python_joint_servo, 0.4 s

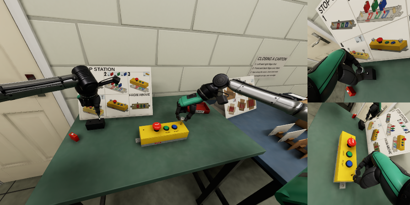R joints 84 88 -71 111 113 -64 -38, 450 -315 978, 1 0 -100, 54 84 1, 7, tips 15 32 124, 16 62 125, 6 45 63, -10 43 55, -22 42 50. L joints 109 25 -98 85 63 -80 80, 621 65 985, 0 0 -100, -96 -28 0, 7, tips 16 -31 124, 15 -62 125, 6 -45 63, -10 -43 56, -22 -41 51. Torso joints 226. Base. Camera 152 -34 1298, 78 -33 -53, -36 -93 5
right.servo_j([1.473, 1.533, -1.235, 1.934, 1.979, -1.123, -0.670])
right.gripper.move(0.007)
right.move_thumb(0.015, 0.032, 0.124)
right.move_index(0.016, 0.062, 0.125)
right.move_middle(0.006, 0.045, 0.063)
right.move_ring(-0.010, 0.043, 0.055)
right.move_little(-0.022, 0.042, 0.050)
left.servo_j([1.901, 0.431, -1.709, 1.485, 1.107, -1.393, 1.398])
left.gripper.move(0.007)
left.move_thumb(0.016, -0.031, 0.124)
left.move_index(0.015, -0.062, 0.125)
left.move_middle(0.006, -0.045, 0.063)
left.move_ring(-0.010, -0.043, 0.056)
left.move_little(-0.022, -0.041, 0.051)
torso.move(0.226)
base.move(0.000, 0.000, 0.000)

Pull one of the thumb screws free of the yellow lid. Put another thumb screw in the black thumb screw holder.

right.gripper.move(0.000)
right.move_thumb(0.017, 0.053, 0.116)
right.move_index(0.019, 0.039, 0.116)
right.move_ring(-0.010, 0.044, 0.055)
right.move_little(-0.021, 0.042, 0.051)
left.servo_j([1.886, 0.442, -1.715, 1.490, 1.093, -1.379, 1.401])
left.gripper.move(0.000)
left.move_thumb(0.018, -0.053, 0.117)
left.move_index(0.020, -0.039, 0.117)
left.move_little(-0.021, -0.041, 0.051)
